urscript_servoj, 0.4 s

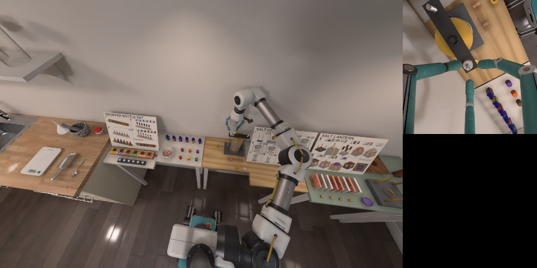R joints 107 27 -90 62 -82 102 96, 643 -117 1125, 1 0 -100, -50 86 0, 32, tips 0 -22 199, 19 11 199, -20 12 199. Torso joints 360. Base. Camera 78 5 1875, 56 9 -82, 16 -99 0
servoj([1.8649, 0.4663, -1.5754, 1.0833, -1.4261, 1.7731, 1.6739])
rq_move(209)
set_thumb([0.000, -0.022, 0.199])
set_index([0.019, 0.011, 0.199])
set_middle([-0.020, 0.012, 0.199])
set_torso([0.360])
set_base([0.000, 0.000, 0.0000])

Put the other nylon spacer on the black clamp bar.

servoj([1.8471, 0.6533, -1.5661, 1.3640, -1.4190, 1.7611, 1.7888])
set_index([0.019, 0.011, 0.200])
set_middle([-0.020, 0.011, 0.200])
set_base([0.000, 0.000, 0.0002])
